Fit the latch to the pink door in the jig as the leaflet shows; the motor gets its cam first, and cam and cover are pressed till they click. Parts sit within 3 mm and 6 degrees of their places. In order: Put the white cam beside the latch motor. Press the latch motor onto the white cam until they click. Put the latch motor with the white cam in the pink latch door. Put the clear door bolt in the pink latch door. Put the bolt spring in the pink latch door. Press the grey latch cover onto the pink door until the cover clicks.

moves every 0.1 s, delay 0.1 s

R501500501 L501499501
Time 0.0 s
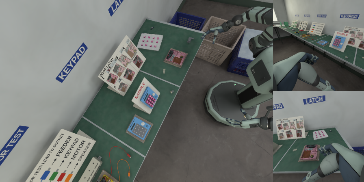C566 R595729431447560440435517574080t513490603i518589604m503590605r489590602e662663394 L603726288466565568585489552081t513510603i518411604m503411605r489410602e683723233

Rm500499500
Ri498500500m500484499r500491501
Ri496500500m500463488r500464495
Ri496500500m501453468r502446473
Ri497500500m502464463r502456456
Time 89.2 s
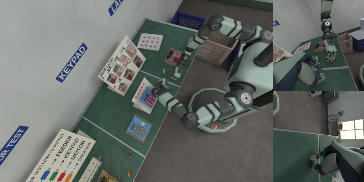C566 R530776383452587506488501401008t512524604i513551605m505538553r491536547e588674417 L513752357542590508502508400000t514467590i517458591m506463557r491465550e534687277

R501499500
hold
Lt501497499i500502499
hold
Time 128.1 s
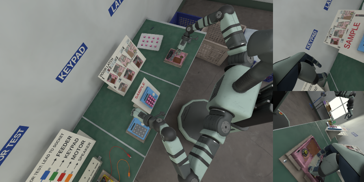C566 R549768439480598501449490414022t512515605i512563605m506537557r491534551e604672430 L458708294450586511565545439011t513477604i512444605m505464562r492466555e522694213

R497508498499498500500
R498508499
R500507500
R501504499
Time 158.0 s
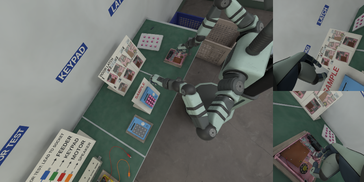C566 R550764436500600499415501553011t514523590i514556592m506537562r492534555e597653436 L488708345450586511565545439011t513477604i512444605m505464562r492466555e552694264

R498492530505476504500
R504494530505475505500
R511495528505475504500
R517495526505475504500
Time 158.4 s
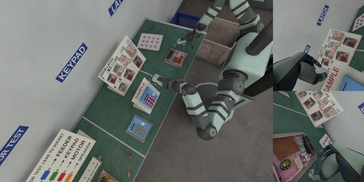C566 R549760448494600504403493522016t514520590i514559592m506537562r492534555e609652453 L488708345450586511565545439011t513477604i512444605m505464562r492466555e552694264

R523495522504475503500
R527495518504474503500
R528497514503474502500
R526498514502474500500e531508516
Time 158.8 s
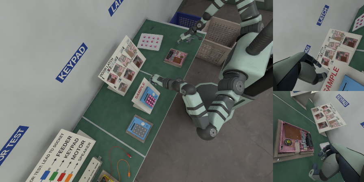C566 R557758457487599507402488484016t514520590i514559592m506537562r492534555e626655469 L488708345450586511565546439011t513477604i512444605m505464562r492466555e552694264

R521499517502474498500e520507511
R516501521502474497500e508507507
R513502523501475495500
R512504523500475494500
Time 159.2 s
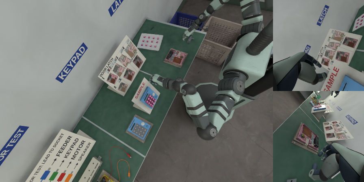C566 R566758465486599504416491447016t514520590i514559592m506537562r492534555e636658474 L488708345450586511565546439011t513477604i512444605m505464562r492466555e552694264

R512504522500475494500
R513505522500475493500
R512507522500475493500
R511511521500477494500
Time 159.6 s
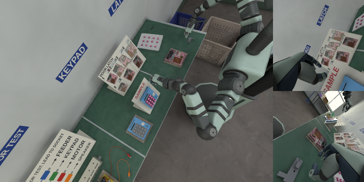C566 R571760475494600501441497419016t514520590i514559592m506537562r492534555e631662475 L488708345450586511565545439011t513477604i512444605m505464562r492466555e552694264

R508517513500485496500
R504520504
R502513500500499500500
R501504500
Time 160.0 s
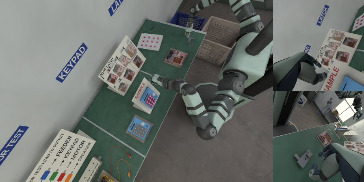C566 R574767481500600500461500408016t514520590i514559592m506537562r492534555e624669477 L488708345450586511565545439011t513477604i512444605m505464562r492466555e552694264

hold
hold
hold
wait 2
R502503494500501500500
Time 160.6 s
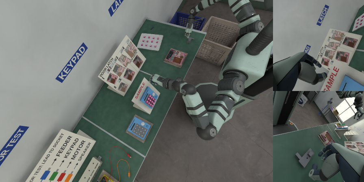C566 R574768481500600500461500408016t514520590i514559592m506537562r492534555e623670477 L488708345450586511565545439011t513477604i512444605m505464562r492466555e552694264

R503507488
R504512485500502500500
R504515485500502500500
R502515490
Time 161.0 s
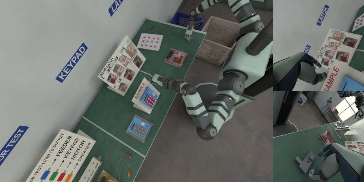C566 R575771477500600500459500409016t514520590i514559592m506537562r492534555e622670477 L488708345450586511565545439011t513477604i512444605m505464562r492466555e552694264

R501512496500501500500
R501507500
hold
hold
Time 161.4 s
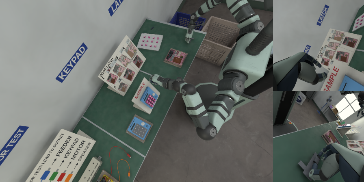C566 R576776475501600500458500409016t514520590i514559592m506537562r492534555e621673477 L488708345450586511565545439011t513477604i512444605m505464562r492466555e552694264

R501499499t500501500i500498500
Rt501505500i501495500
hold
Ri501495500
Ri500495500
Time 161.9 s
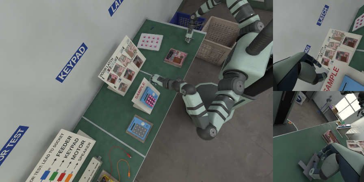C566 R576776475500600500458500409011t514523590i515555592m506537562r492534555e621673477 L488708345450586511565545439011t513477604i512444605m505464562r492466555e552694264

Rt500501500i500495500
Rt500502500i500495500
Rt500500499i500499499
Rt500502499i501497498m500500498r500500498
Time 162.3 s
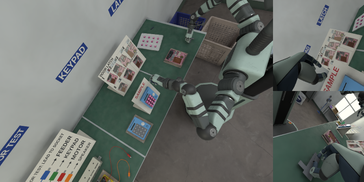C566 R576776475500600500458500409007t515524591i515551592m506537562r492534555e621673477 L488708345450586511565545439011t513477604i512444605m505464562r492466555e552694264

Rm500500497
Rt501504499i501496499r500500497
Rm500500497
Ri500495498r500500498
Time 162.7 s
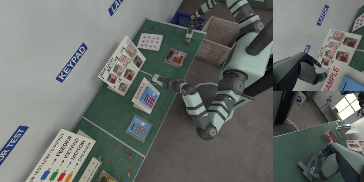C566 R576776475500600500458500409006t515525590i515551592m506537559r492534553e621673477 L488708345450586511565545439011t513477604i512444605m505464562r492466555e552694264

Rt500504499m500500497r500500498
Rr500500498
R501499500
R501494500m500500498r500501498
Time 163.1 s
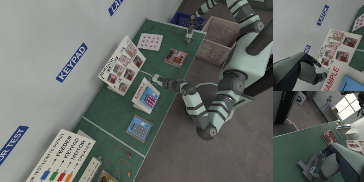C566 R576776475500600500458500409006t515525590i515550592m506537556r492534551e621673477 L488708345450586511565545439011t513477604i512444605m505464562r492466555e552694264

R501489500
R501485500
R501482499
R501484499
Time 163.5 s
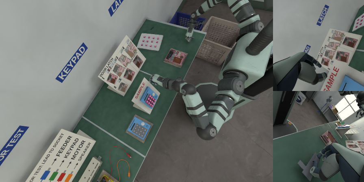C566 R576772475500600500458500409006t515525591i515550592m506537555r492535549e622670477 L488708345450586511565545439011t513477604i512444605m505464562r492466555e552694264

R501489500
R501495500
hold
hold
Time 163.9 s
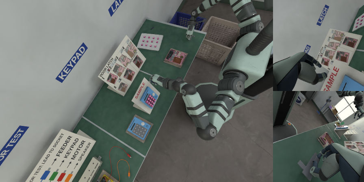C566 R575768475500600500458500409006t515525591i515550592m506537554r492535549e623667475 L488708345450586511565545439011t513477604i512444605m505464562r492466555e552694264

hold
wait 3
R499487498500502501500
R497477496500506502500
R492479491501514503500
